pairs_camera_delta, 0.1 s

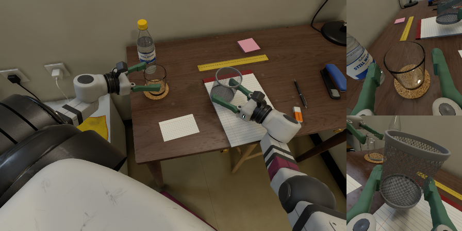R 173 -83 643, -70 -56 45, 71 -60 35, 78. L -82 -137 671, 83 -26 49, 49 76 -43, 100. Camera 604, 0 -50 -87

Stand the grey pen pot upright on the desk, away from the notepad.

R: position x=+0 y=+0 z=+0 rotation rx=+0.0 ry=+0.1 rz=+0.0 grip=-18 | L: position x=-16 y=-11 z=-38 rotation rx=+0.0 ry=+0.9 rz=-0.5
